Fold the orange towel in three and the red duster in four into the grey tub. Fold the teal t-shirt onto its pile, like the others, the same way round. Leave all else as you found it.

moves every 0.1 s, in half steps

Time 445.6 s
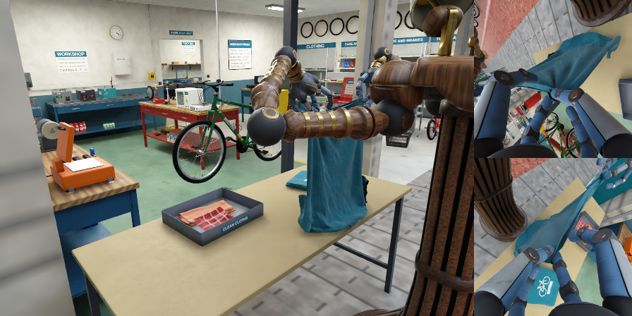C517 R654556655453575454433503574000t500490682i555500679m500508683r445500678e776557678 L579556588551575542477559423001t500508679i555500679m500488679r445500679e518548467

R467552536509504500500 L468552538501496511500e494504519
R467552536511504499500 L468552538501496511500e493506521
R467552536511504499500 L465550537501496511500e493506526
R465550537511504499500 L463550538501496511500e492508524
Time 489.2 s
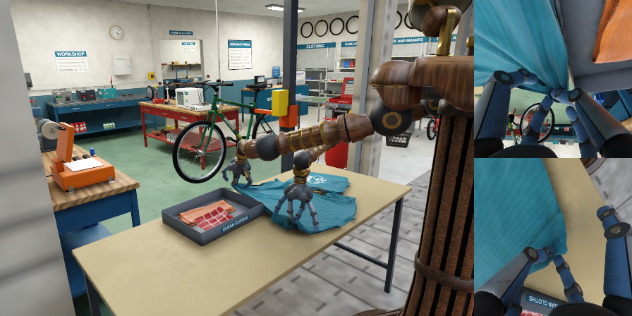C517 R562682585488599490426484435000t500491680i616500677m500510681r384500677e644593662 L492674685480588544466536413000t500508679i555500679m500488679r446500679e529586554

R495468489488500512500 L488490508501488502500
R492468484488500512500 L484490503501488502500
R489470481488500512500 L482490500501488502500
R488472479488500512500 L483490497501490502500
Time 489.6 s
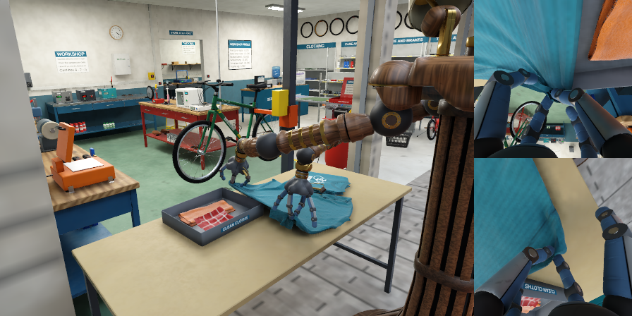C517 R559676581479596481428472437000t500491680i615500677m500510681r385500677e649595665 L488672686476587543474536411000t500508679i555500679m500488679r446500679e530585557

R487476478490500512500 L483490497500490500500
R489480481492500511500 L487490497500492500500
R493486486493500508500 L492492497501494502500e505492515
R497490490m500453462 L494494496501496502500
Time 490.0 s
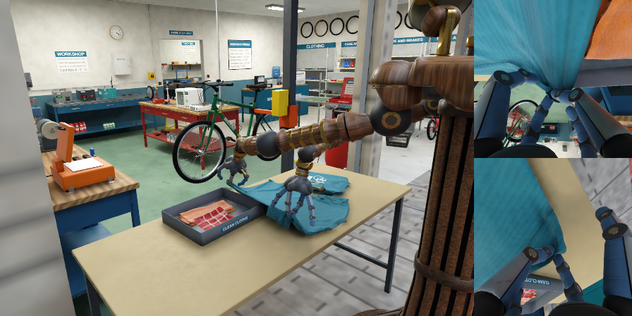C517 R556672577473593476430464438000t500491680i615500677m500510681r385500677e651597665 L484671685473587541479536409000t500508679i555500679m500488679r446500679e530583558

L499494498500498500500
R501498497498500501500
hold
R504498500
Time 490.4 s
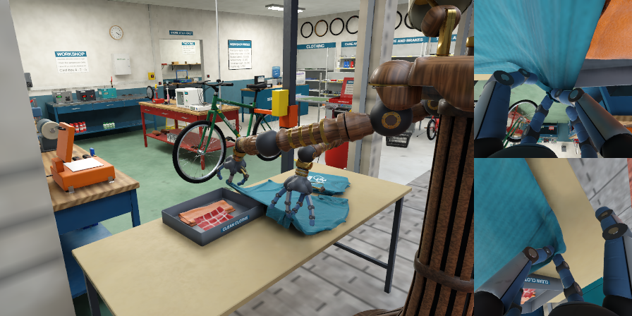C517 R555672577473593475430463439000t500490681i615500677m500509681r385500677e651597665 L484671685474587541480536409000t500508679i555500679m500488679r446500679e530583558

hold
hold
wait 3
R510494506e504492509 L505500502
R519486515 L512502505501498502500
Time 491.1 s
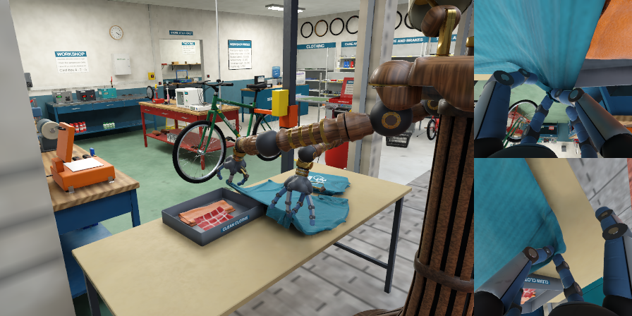C517 R556671578473593476430463439000t500490681i615500677m500509681r385500677e651596666 L484671685474587541480536409000t500508679i555500679m500488679r446500679e530583558

R528482524 L516504510501496502500
R532480529 L519504511500494500500
R533480531 L519506511498494501500
R533484531 L519508511498496501500
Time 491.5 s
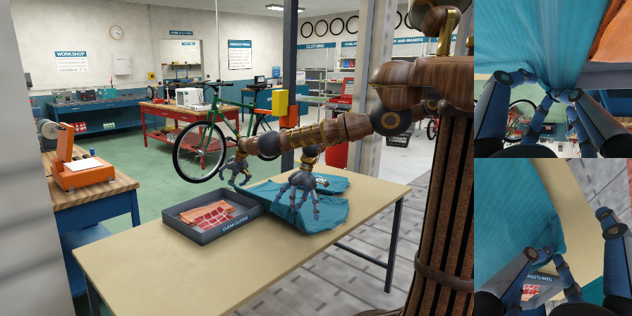C517 R562667584472593475430463439000t500490681i615500677m500509681r385500677e658595672 L487672688472587540483536408000t500508679i555500679m500488679r446500679e532584561

R534490532500500500500e537492526 L519508511500496500500
R533492531e537492526 L517508512501494502500
R533496531498500501500e541498524 L517508512
R536502532e545502523 L516508510499496503500
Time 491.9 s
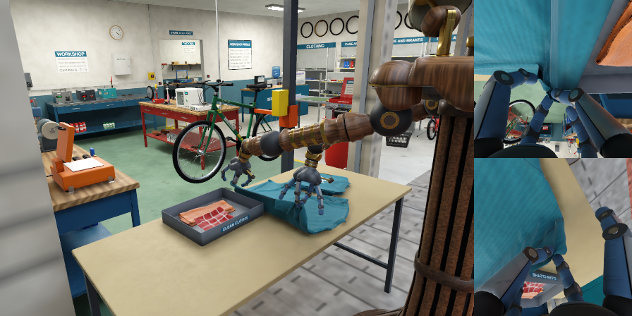C517 R569666591472593475430462439000t500490681i615500677m500509681r385500677e667594677 L491675690470587539486536408000t500508679i555500679m500488679r446500679e534585564

R536504532498500501500e548502521 L516508510499494503500
R536506532e550504520 L519510511501494502500
R536510532499500503500e549506518 L518510509501494502500
R533514531e548506516 L515510508499496503500
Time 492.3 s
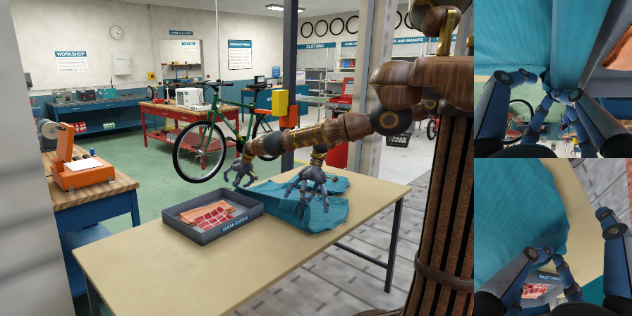C517 R577668598470592474431461439000t500490681i615500677m500509681r385500677e678595682 L494678693467587537490536407000t500508679i555500679m500488679r446500679e537586568

R533514531498500501500e547504515 L513510509499496503500
R535514530 L513510509499494503500
R532516529498500501500 L515512508501494502500
R529518528497500504500 L514510506501496502500
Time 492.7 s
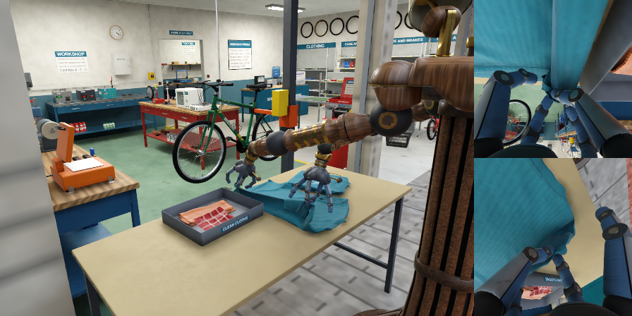C517 R583671605469591473431459440000t500490681i615500677m500509681r385500677e689596685 L496681695464587535493535407000t500508679i555500679m500488679r446500679e541587572

R529522528 L512508505501496502500
R529524528499500503500 L512508507501494502500
R528528526497500504500 L512510505498494501500
R526532525 L512512505498494501500
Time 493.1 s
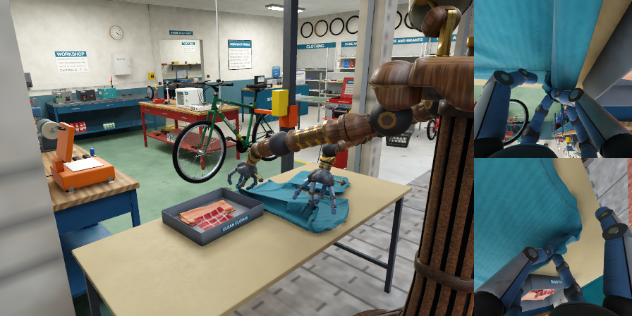C517 R590677611467590471433456441000t500490681i615500677m500509681r385500677e701598686 L498683697462586534496535406000t500508679i555500679m500488679r446500679e545589576

R522534523496500502500e536508500 L512512505501494502500
R520534517495500504500e535508498 L508514503501494502500
R515534513495500504500 L507514501502494499500
R513532509497500504500 L506514499502494499500
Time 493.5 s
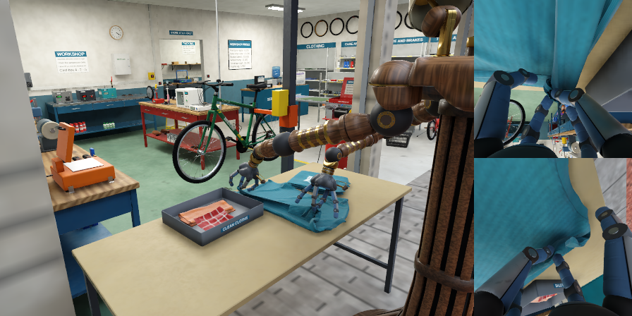C517 R594685616464588468434452442000t500490681i615500677m500509681r385500677e709601685 L500687699461586532500535406000t500508679i555500679m500488679r446500679e549590579

R510526506497500504500 L504510498502494499500
R506518504497500504500 L504506500
R503510501 L501502497
hold
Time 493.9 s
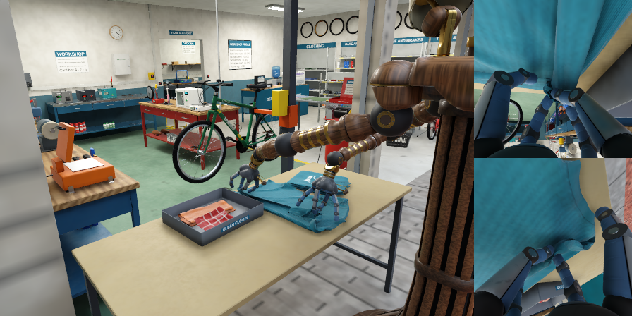C517 R595689617462586467435450443000t500490681i615500677m500509681r385500677e713603684 L500689699460586532503536407000t500508679i555500679m500488679r446500679e551592581

hold
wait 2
L503498496
R498498496
hold
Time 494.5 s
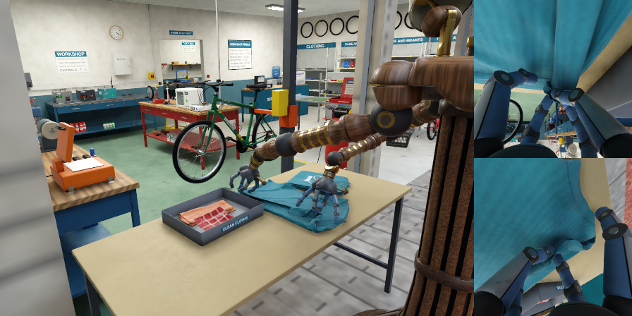C517 R595689617462587467435450443000t500490681i615500677m500509681r385500677e712603684 L500689699460586532503536407000t500508679i555500679m500488679r446500679e551592581

hold
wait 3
L503496496500498500500
L504496498504492498500
R504500498 L506494499507486496500
